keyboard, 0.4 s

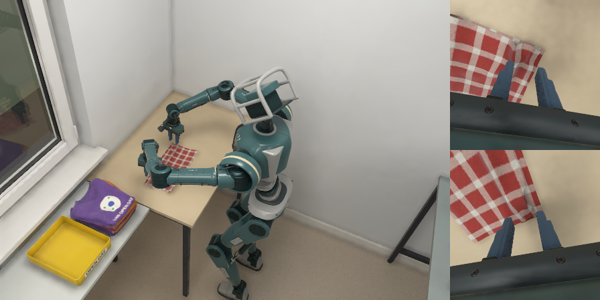R -168 1586 1662, 1 100 1, -85 1 53, 34. L -263 1585 1397, -2 100 2, -98 -3 19, 32. Base. Camera 1649, 5 70 71, 100 -7 0

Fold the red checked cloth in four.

R> a16 r16 s22 e15 l1 z3 L> d25 r16 w12 i2 q14 j3 z3
